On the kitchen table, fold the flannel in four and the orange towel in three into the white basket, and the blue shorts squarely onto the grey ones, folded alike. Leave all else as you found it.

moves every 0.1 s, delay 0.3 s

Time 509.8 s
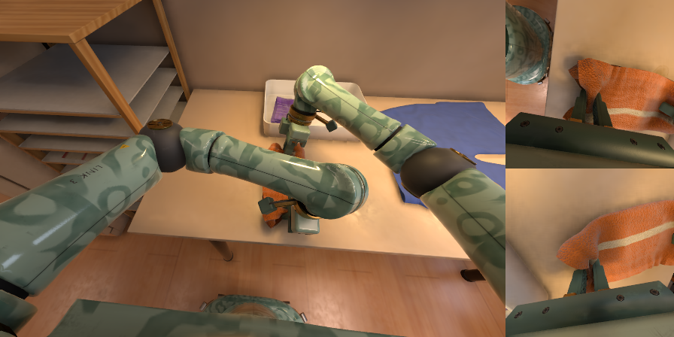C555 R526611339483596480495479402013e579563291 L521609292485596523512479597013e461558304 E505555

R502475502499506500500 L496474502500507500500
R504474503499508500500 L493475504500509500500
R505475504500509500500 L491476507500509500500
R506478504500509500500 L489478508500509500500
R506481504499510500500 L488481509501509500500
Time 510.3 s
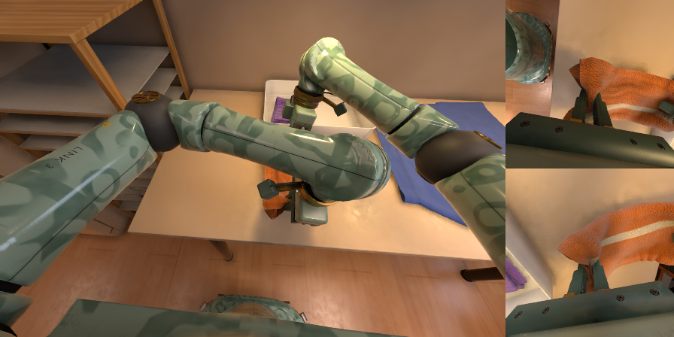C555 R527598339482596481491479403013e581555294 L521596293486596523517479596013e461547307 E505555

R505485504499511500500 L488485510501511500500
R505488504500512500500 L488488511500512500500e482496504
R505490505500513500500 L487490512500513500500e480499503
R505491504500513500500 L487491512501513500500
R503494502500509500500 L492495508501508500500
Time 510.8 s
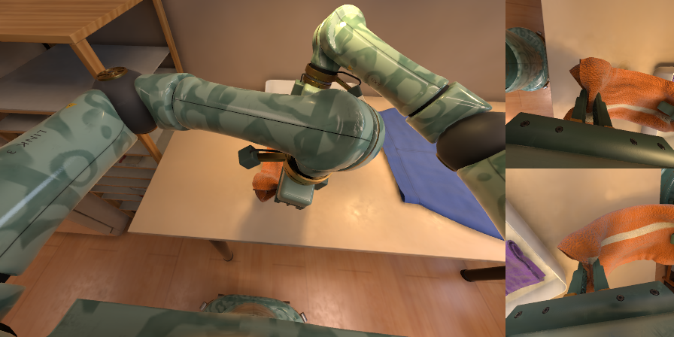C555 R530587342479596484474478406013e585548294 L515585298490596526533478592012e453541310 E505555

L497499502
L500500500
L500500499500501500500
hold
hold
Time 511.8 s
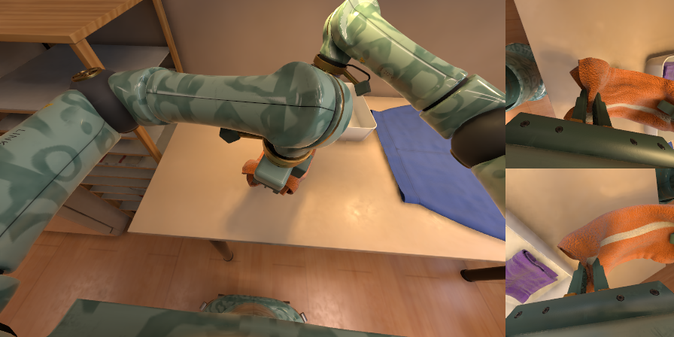C555 R532583343476596488457478412012e588545293 L510582303495596527550479584011e444542311 E505555

R504493504499514500500 L485493518500513499500
R504493505499514500500 L486494518501513499500
R503494504500513500500 L487494518501514500500e481506497
R503494503500513500500 L488494518501514500500
R503495504500514500500 L489495519501513500500
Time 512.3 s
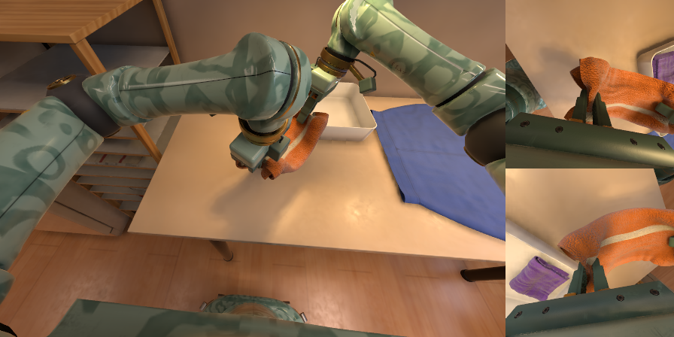C555 R534580345475596493439479423012e590543293 L503578311501596527566479572011e434545310 E505555

R501496504500513500500 L490497519501513500500
R501497504500513500500 L490497520501513500500
R500497504500513500500 L491497520501512499500e489508497
R500496504500512500500 L491497520501512499500
R500497505500512500500 L491497520500512500500
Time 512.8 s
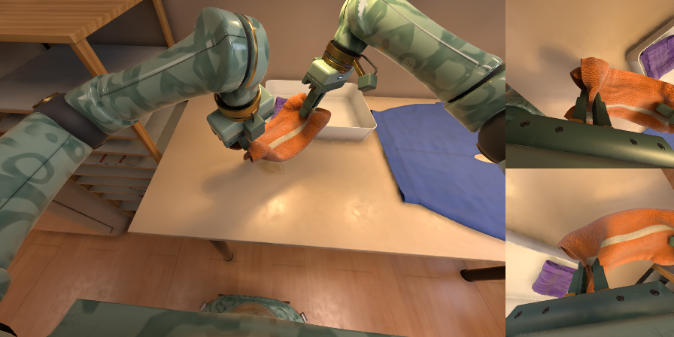C555 R536577348474596500423479440012e593541292 L497576321508596527581479554011e425550308 E505555

R500497505500512500500 L491497521500512500500
R499497504500512500500 L492498521501512500500
R499497504500512500500 L492499521501512500500
R499498504500512500500 L493498522501512500500e499504498
R499498504500512500500 L493498522501512499500
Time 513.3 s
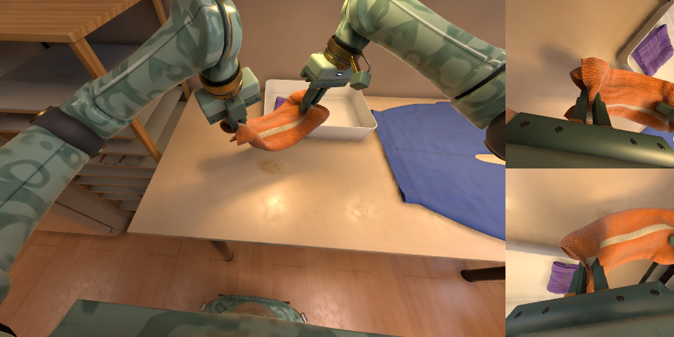C555 R536576350474596506411479459012e593539292 L493574332513596524591479535011e422555307 E505555

R498498504500512500500 L493497522501512499500
R497498505500512500500 L494499522501512500500
R498498505500512500500 L495499523501512500500
R498498505500512500500 L495499524501512499500
R497498504500512500500 L495499524501512499500
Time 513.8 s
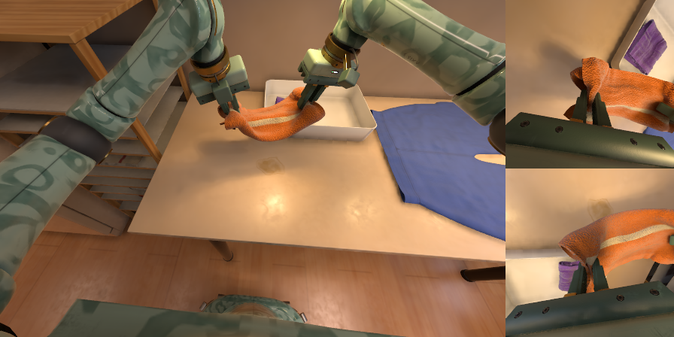C555 R535575353476596511405479479012e593537292 L489574345519596520596478515011e423558306 E505555

R496499504500511500500 L496499523501511500500
R497499503500509500500 L497499519501509500500
R498499502500507500500 L499499513501507500500
R498499501500504500500 L499499507501504500500
R499499500
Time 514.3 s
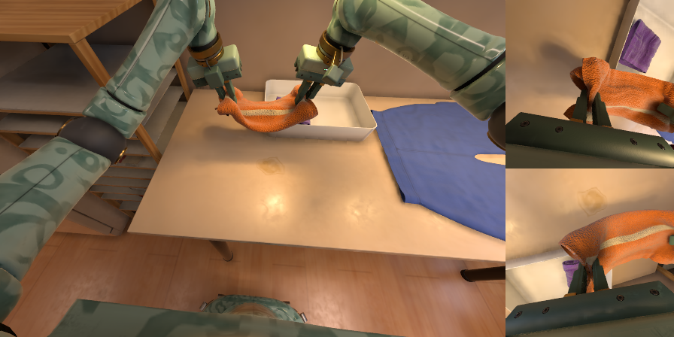C555 R534574356479597516402479499012e591535293 L487573358523596516597478494010e429559307 E505555

hold
hold
hold
hold
B501496500
B504490500
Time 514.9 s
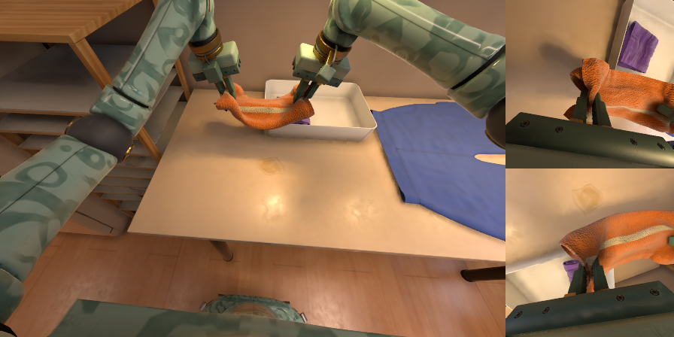C555 R533574357480596517402479505012e590535293 L486573362523596515597478488010e432559307 E505555

B507483501
B510477501
B512471501
B514466501
B516463501
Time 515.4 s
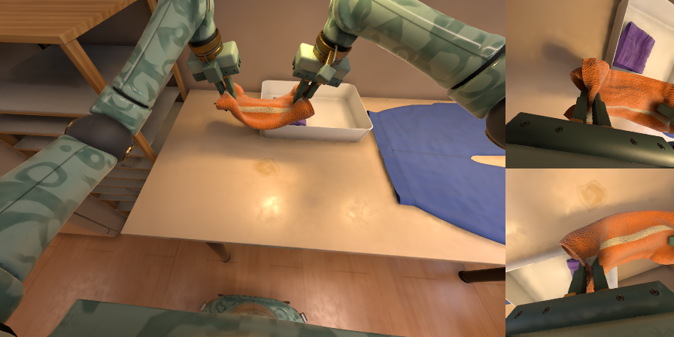C555 R533574357480597517402479505012e589535293 L486573362523596515597478488010e430559307 E505555

L501499499 B516461501
B516460501
B517460501
R500499499500501500500 B516462501
B515464501
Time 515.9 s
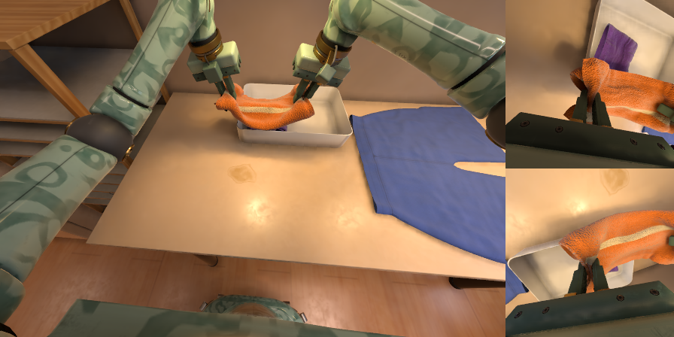C555 R533574357480597517402479505012e588535292 L487573362523596515597478488010e429559306 E505555

B513469501
B511474501
B508480500
B505487500
B502494500
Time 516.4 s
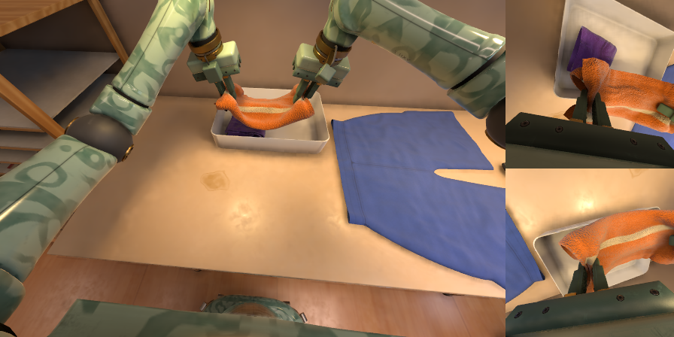C555 R533574357480596517402479505012e588535293 L486573362523596515597479488010e430559307 E505555

hold
hold
hold
hold
R501500503 L500500503
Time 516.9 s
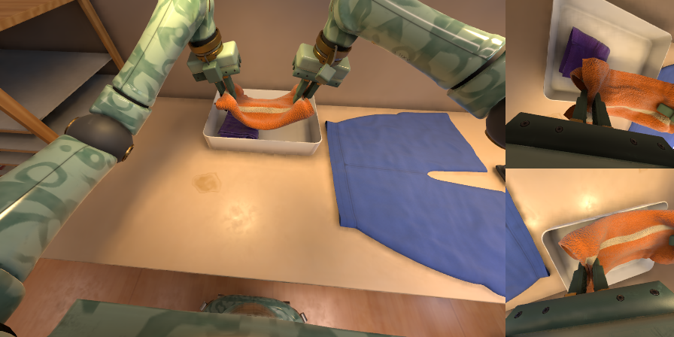C555 R533574357480597517402479505012e590535293 L486573362523596515597478488010e432559307 E505555

R502502507501501500500 L500502507501500500500
R503504512501502500500 L501504512
R504506515501503500500 L501506515501499500500
R504507516502503500500 L501507516
R504508514 L501508515502499500500
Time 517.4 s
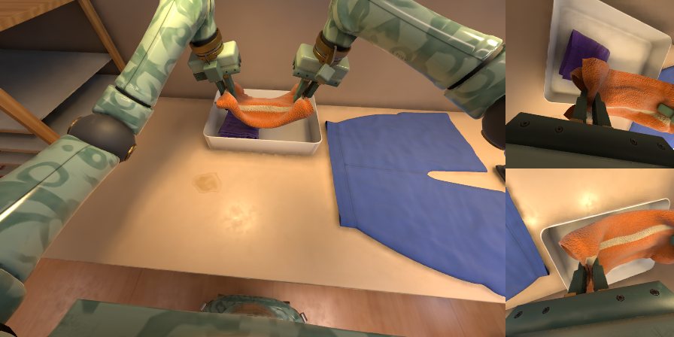C555 R534575359481596518402479506012e589535294 L486574364523596516597479488010e433559307 E505555

R503508513502502500500 L501508513
R502509512502502500500 L500508511502499501500
R503510510502502499500 L499509510502499501500
R502511508 L499510509
R502512507501501498500 L500511508501500501500
